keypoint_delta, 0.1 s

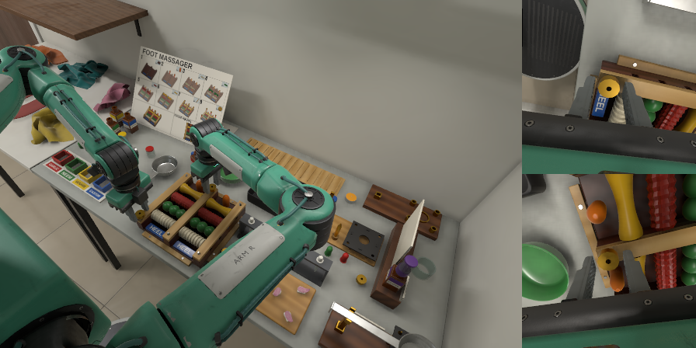R -112 706 606, -1 100 0, -59 0 -81, 36. L -307 706 494, 0 100 0, 46 0 89, 36. Base. Camera 780, 5 73 69, 100 -6 0

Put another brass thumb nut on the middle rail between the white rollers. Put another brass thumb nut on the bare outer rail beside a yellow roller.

R500467499500500501501500500 L508476494494500503507500497 B500500500
